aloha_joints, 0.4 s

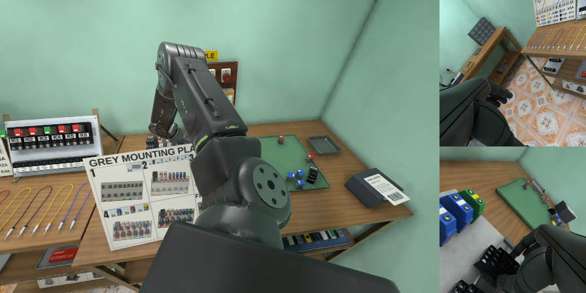R joints -58 132 -10 83 -57 64 -27, 326 -566 861, -4 3 -100, -91 -41 2, 13, tips 14 22 104, 14 58 105, 6 38 52, -8 36 47, -18 35 43. L joints 141 61 -122 114 88 -69 52, 507 257 1161, 0 0 -100, -100 0 0, 81, tips 13 10 103, 18 -89 104, 3 -90 105, -11 -90 102, -24 -88 86. Torso joints 727. Base. Head -75 43. Camera 75 -81 1403, 19 -71 -68, -97 -26 0
[2.454, 1.059, -2.137, 1.991, 1.531, -1.197, 0.907, 1.00, 0.013, 0.010, 0.103, 0.018, -0.089, 0.104, 0.003, -0.090, 0.105, -0.011, -0.090, 0.102, -0.024, -0.088, 0.086, -1.005, 2.307, -0.167, 1.456, -0.987, 1.123, -0.475, 0.16, 0.014, 0.022, 0.104, 0.014, 0.058, 0.105, 0.006, 0.038, 0.052, -0.008, 0.036, 0.047, -0.018, 0.035, 0.043, 0.727, 0.000, 0.000, 0.000, -1.309, 0.751]

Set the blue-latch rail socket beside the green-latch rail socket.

[2.454, 1.059, -2.137, 1.991, 1.531, -1.197, 0.907, 1.00, 0.013, 0.010, 0.103, 0.018, -0.089, 0.104, 0.003, -0.090, 0.105, -0.011, -0.090, 0.102, -0.024, -0.088, 0.086, -1.045, 2.304, -0.144, 1.434, -0.986, 1.123, -0.496, 0.00, 0.017, 0.050, 0.093, 0.017, 0.029, 0.094, 0.006, 0.038, 0.052, -0.008, 0.036, 0.047, -0.018, 0.035, 0.043, 0.727, 0.000, 0.000, 0.000, -1.309, 0.751]
